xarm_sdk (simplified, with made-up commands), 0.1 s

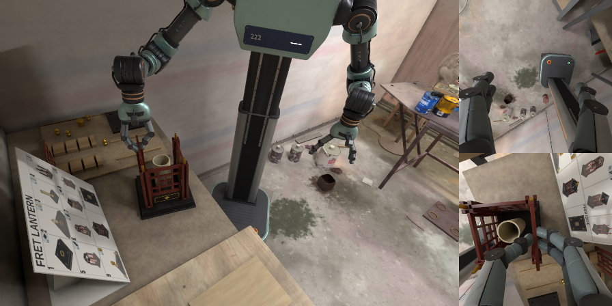R 470 -375 1109, 20 6 -98, 47 -88 4, 1, tips 0 -10 145, 12 8 147, -12 9 146. L 270 286 1055, 0 0 -100, 0 -100 0, 126, tips 0 75 145, 12 -74 147, -12 -74 147. Base. Camera 1048 -52 1669, -74 -4 -67, -15 98 11
right.set_servo_cartesian([469.6, -374.5, 1109.0, 177.4, -11.8, 28.4])
right.set_gripper_position(6)
right.move_thumb(0.0, -9.8, 145.2)
right.move_index(11.5, 7.8, 146.8)
right.move_middle(-11.5, 8.6, 146.4)
left.set_servo_cartesian([269.6, 286.2, 1055.4, -180.0, 0.1, -0.1])
left.set_gripper_position(850)
left.move_thumb(0.0, 75.1, 145.4)
left.move_index(11.5, -74.1, 146.5)
left.move_middle(-11.5, -74.1, 146.5)
base.move(0.0, 0.0, 0.0)

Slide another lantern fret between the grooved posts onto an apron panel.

right.set_servo_cartesian([469.8, -374.5, 1086.0, 177.3, -11.8, 28.4])
right.set_gripper_position(2)
right.move_thumb(0.0, 2.3, 139.9)
right.move_index(11.5, -3.0, 142.3)
right.move_middle(-11.5, -1.3, 142.3)
left.set_servo_cartesian([269.7, 286.1, 1055.4, -180.0, 0.1, -0.1])
